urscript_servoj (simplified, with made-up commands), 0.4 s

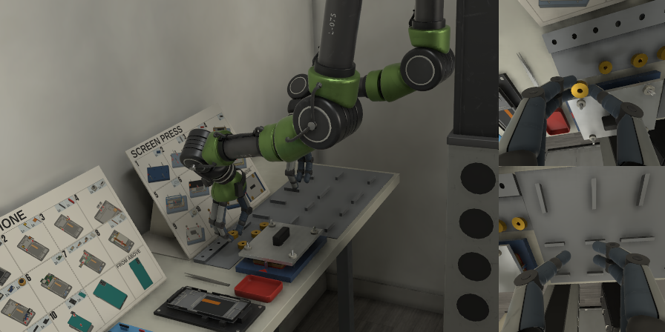R joints 6 -8 89 40 -88 79, 399 -183 894, 0 0 -100, 2 -100 0, 32, tips 0 -25 145, 12 24 147, -12 24 146. L joints -7 3 74 39 -88 72, 435 107 874, 0 0 -100, -34 -94 0, 17, tips 0 17 145, 12 -16 147, -12 -18 147. Torso joints 843. Base. Camera -354 1346 1599, 47 -80 -36, -87 -48 -8
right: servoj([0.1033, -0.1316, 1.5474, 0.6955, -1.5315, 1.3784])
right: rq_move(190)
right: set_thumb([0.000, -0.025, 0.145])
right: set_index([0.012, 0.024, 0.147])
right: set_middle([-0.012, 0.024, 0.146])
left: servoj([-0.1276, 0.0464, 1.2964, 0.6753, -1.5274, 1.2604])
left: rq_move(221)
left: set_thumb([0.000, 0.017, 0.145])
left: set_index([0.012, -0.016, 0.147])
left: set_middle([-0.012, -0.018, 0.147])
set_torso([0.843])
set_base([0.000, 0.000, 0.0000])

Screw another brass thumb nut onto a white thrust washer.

right: servoj([0.1030, -0.1309, 1.5465, 0.6952, -1.5310, 1.3784])
left: servoj([-0.1184, -0.0710, 1.4829, 0.7080, -1.3553, 1.5753])
left: rq_move(251)
left: set_thumb([0.000, 0.009, 0.142])
left: set_index([0.012, -0.010, 0.144])
left: set_middle([-0.012, -0.010, 0.144])
